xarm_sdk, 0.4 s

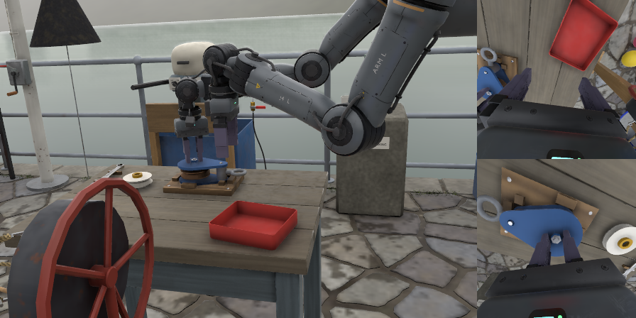R 630 -214 90, 0 1 -100, 88 47 1, 27. L 463 14 195, 0 0 -100, 0 100 0, 94. Base. Camera 196 1067 507, 21 -93 -30, -98 -21 -6
right.set_servo_cartesian([629.6, -214.5, 90.2, 179.7, -0.2, 118.0])
right.set_gripper_position(244)
left.set_servo_cartesian([463.2, 14.5, 195.0, 180.0, 0.0, 180.0])
left.set_gripper_position(850)
base.move(0.0, 0.0, 0.0)

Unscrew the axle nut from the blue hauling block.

right.set_servo_cartesian([629.3, -214.7, 89.3, 179.8, -0.4, 66.9])
left.set_servo_cartesian([463.0, 14.4, 194.9, 180.0, 0.0, 180.0])
base.move(0.1, 0.0, 0.0)
